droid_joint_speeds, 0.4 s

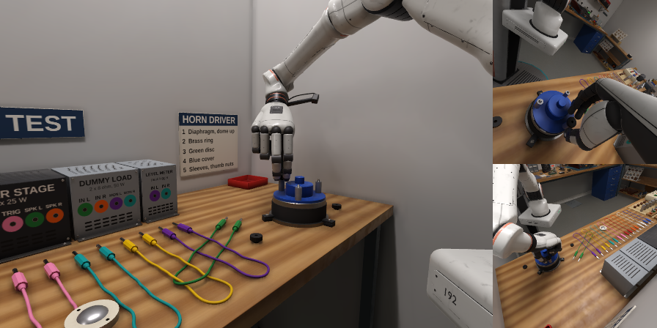R joints 64 44 66 -25 127 167, 356 -469 914, 0 0 -100, 12 99 0, 32, tips 21 40 177, 34 93 178, 9 93 178, -14 57 94, -30 55 85. Torso joints 465. Base. Camera 422 260 1038, 4 -99 -14, -100 -4 0

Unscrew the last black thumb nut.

[0.00, 0.00, 0.00, 0.00, 0.00, 0.00, 0.86, 0.000, 0.016, 0.000, 0.000, -0.016, 0.000, 0.000, -0.015, 0.000, 0.000, 0.000, 0.000, 0.000, 0.000, 0.000, 0.000, 0.000, 0.000, 0.000]
